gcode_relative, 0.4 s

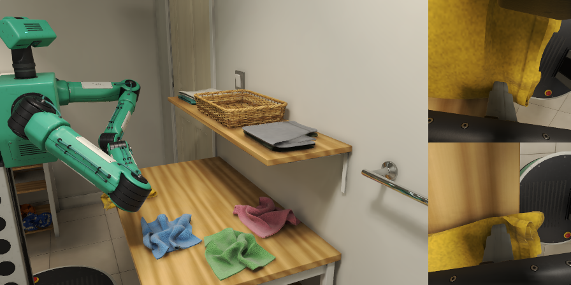R 342 -123 20, 1 -1 -100, -99 -12 -1, 0. L 322 9 21, 0 -1 -100, -99 -13 1, 0. Base. Camera 193 -1525 679, 35 89 -30, 93 -37 -2

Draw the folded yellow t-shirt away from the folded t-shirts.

T1 G91 G1 X-9.3 Y15.7 Z0.1 A-0.1 B0.4 C-6.1 S0.2
T2 G91 G1 X5.0 Y17.2 Z0.7 A0.3 B0.0 C-6.3 S0.0
